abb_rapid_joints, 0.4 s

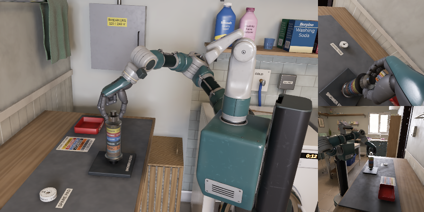R joints 118 37 -86 114 95 -72 44, 457 24 211, -1 0 -100, 79 61 -1, 30, tips 15 22 124, 24 69 125, 6 67 125, -10 41 58, -22 41 52. Torso joints 590. Base. Camera -74 754 580, 41 -84 -34, -89 -45 5
MoveAbsJ [118.1,37.3,-86.0,113.7,94.6,-72.2,44.0], vmax, fine, tool0;
g_MoveTo 30.5;
Set_thumb [15.1,22.5,124.1];
Set_index [23.8,68.7,125.3];
Set_middle [5.9,67.2,124.9];
Set_ring [-9.7,41.2,57.6];
Set_little [-21.6,41.1,52.4];
Set_torso [589.9];
Set_base [0.0,0.0,0.0];

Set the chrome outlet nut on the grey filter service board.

MoveAbsJ [118.7,36.9,-85.4,112.7,95.4,-73.0,43.6], vmax, fine, tool0;
g_MoveTo 15.5;
Set_thumb [16.8,38.2,120.1];
Set_index [22.8,58.7,123.3];
Set_middle [5.9,60.4,122.2];
Set_ring [-10.6,42.2,56.6];
Set_little [-21.4,41.4,51.7];
Set_base [0.0,-0.1,0.0];
